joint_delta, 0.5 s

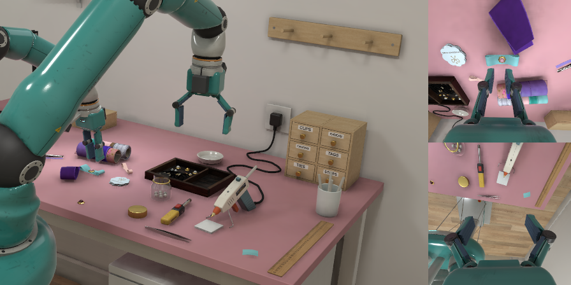R joints 4 26 86 -22 69 -8, 514 -297 1004, 0 0 -100, 21 -98 0, 96. L joints -4 69 53 -22 52 9, 681 132 801, 15 -6 -99, 12 99 -4, 22. Torso joints 526. Camera -641 -939 1413, 84 44 -31, 49 -87 7

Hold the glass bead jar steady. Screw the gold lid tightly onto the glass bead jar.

R448544573479407147468 L544445564858496497540
